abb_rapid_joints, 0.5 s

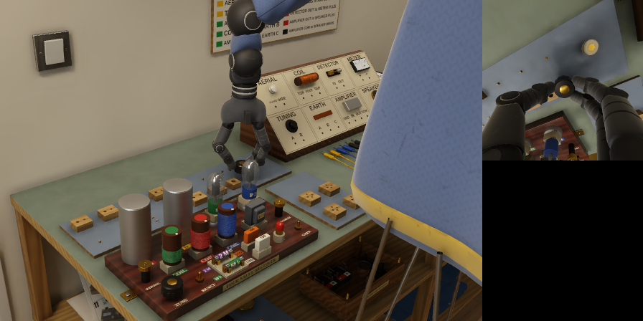R joints 92 33 -122 102 -59 -5 -83, 714 -180 60, 0 0 -100, -49 -87 0, 27, tips 0 -24 176, 15 25 178, -15 25 178. Torso joints 866. Base. Camera -166 665 670, 65 -62 -44, -68 -73 4
MoveAbsJ [91.5,32.6,-122.3,101.9,-58.8,-5.0,-82.9], vmax, fine, tool0;
g_MoveTo 27.4;
Set_thumb [0.0,-24.5,175.7];
Set_index [15.2,25.4,177.9];
Set_middle [-15.2,25.4,177.6];
Set_torso [865.6];
Set_base [0.0,0.0,0.0];

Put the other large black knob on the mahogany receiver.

MoveAbsJ [96.6,30.6,-119.1,110.3,-64.3,-3.3,-72.9], vmax, fine, tool0;
g_MoveTo 12.0;
Set_thumb [0.0,5.6,161.7];
Set_index [15.2,-1.6,167.9];
Set_middle [-15.2,0.3,167.6];
